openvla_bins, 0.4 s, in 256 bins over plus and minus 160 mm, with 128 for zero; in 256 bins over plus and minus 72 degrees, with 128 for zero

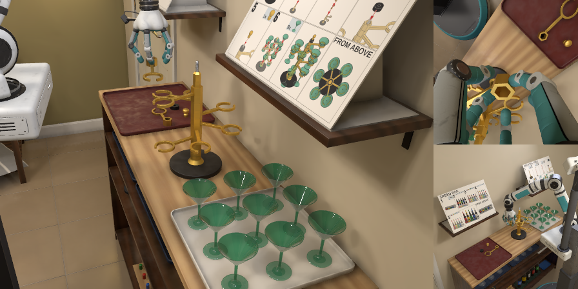R -203 -277 1350, 2 91 41, 98 -9 15, 69, tips 0 -39 146, 20 -7 148, 26 36 146, -26 36 147, -21 -7 148. Base. Camera 1587, 4 -87 -49

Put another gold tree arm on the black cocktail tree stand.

175 125 71 129 128 128 113 128 128 128 128 128 128 128 128 128 128 128 128 128 128 128 128 128 128
